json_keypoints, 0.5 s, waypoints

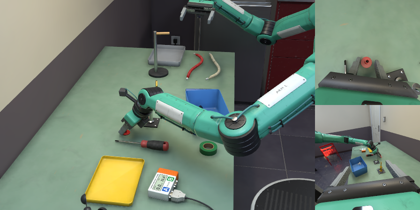R 634 -137 312, -4 97 -26, 100 5 4, 110. L 761 336 21, 57 -13 -81, -22 -98 0, 43. Camera 209 1399 822, 32 -80 -51, -93 -36 -2
{"right": {"points": [639.0, -253.3, 343.5, 569.3, -140.9, 309.8, 699.0, -134.1, 315.0]}, "left": {"points": [692.2, 351.5, 118.6, 753.7, 304.7, 21.5, 767.8, 366.5, 21.3]}}

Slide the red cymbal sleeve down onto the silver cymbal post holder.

{"right": {"points": [639.3, -253.2, 343.7, 569.5, -140.9, 310.0, 699.3, -134.0, 315.1]}, "left": {"points": [694.6, 351.8, 121.1, 759.5, 322.5, 23.4, 765.7, 350.2, 23.4]}}
